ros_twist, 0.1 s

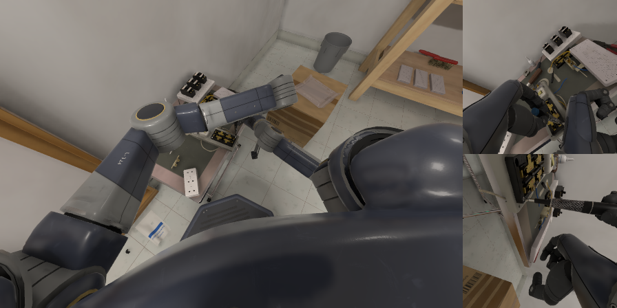R 490 -270 522, 52 -62 -59, 77 64 0, 13, tips 18 27 106, 18 67 108, 7 44 74, -10 40 66, -21 39 59. L 439 -156 604, 1 7 -100, -76 -65 -5, 5, tips 14 -37 124, 24 -54 125, 6 -59 125, -10 -43 56, -22 -42 51. Camera 91 -21 1083, 42 -13 -90, -31 -95 0

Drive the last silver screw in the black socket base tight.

right_twist: {linear: {x: 0.000, y: 0.000, z: 0.000}, angular: {x: 0.00, y: 0.00, z: 0.00}}
right_gripper: {position: 0.013}
right_thumb: {thumb_x: 0.000, thumb_y: 0.000, thumb_z: 0.000}
right_index: {index_x: 0.000, index_y: 0.000, index_z: 0.000}
right_middle: {middle_x: 0.000, middle_y: 0.000, middle_z: 0.000}
right_ring: {ring_x: 0.000, ring_y: 0.000, ring_z: 0.000}
right_little: {little_x: 0.000, little_y: 0.000, little_z: 0.000}
left_twist: {linear: {x: 0.000, y: 0.000, z: 0.000}, angular: {x: 0.00, y: 0.00, z: 0.00}}
left_gripper: {position: 0.000}
left_thumb: {thumb_x: 0.000, thumb_y: 0.000, thumb_z: 0.000}
left_index: {index_x: 0.000, index_y: 0.000, index_z: 0.000}
left_middle: {middle_x: 0.000, middle_y: 0.000, middle_z: 0.000}
left_ring: {ring_x: 0.000, ring_y: 0.000, ring_z: 0.000}
left_little: {little_x: 0.000, little_y: 0.000, little_z: 0.000}
